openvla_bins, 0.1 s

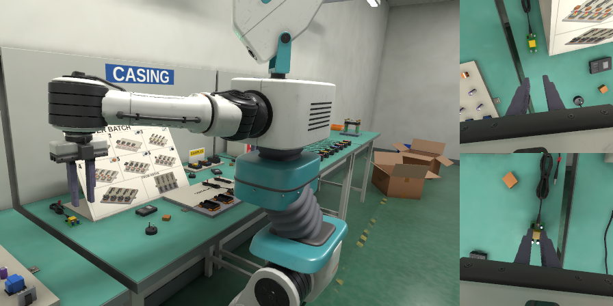R 130 50 1549, -5 97 23, 68 -14 72, 17. L -401 127 798, -6 97 23, 64 -14 75, 30. Base. Camera 1227, 5 -97 -23

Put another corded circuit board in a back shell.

129 111 124 128 128 128 24 119 128 136 131 127 131 60 128 128 128
